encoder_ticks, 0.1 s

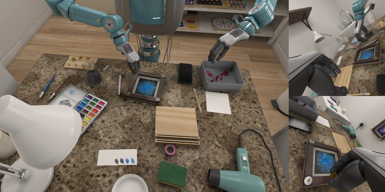R joints 80 33 -91 109 48 -55 40, 482 -32 88, 0 0 -100, 70 71 0, 11, tips 15 32 124, 24 57 125, 7 59 125. L joints 28 85 -30 110 123 -35 -51, 472 325 186, 22 -26 -94, -61 71 -34, 36, tips 14 -21 124, 21 -72 126, 4 -72 125. Torso joints 268. Base. Camera 1071 98 672, -60 -8 -80, -12 99 0
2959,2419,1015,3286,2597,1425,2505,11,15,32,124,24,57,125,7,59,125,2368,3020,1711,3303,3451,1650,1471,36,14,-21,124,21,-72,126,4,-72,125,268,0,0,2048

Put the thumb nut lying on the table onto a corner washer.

2986,2300,1014,3087,2717,1490,2344,0,16,42,122,23,54,124,6,55,123,2367,3019,1711,3302,3452,1650,1468,36,15,-21,124,21,-72,126,4,-72,125,269,0,0,2048
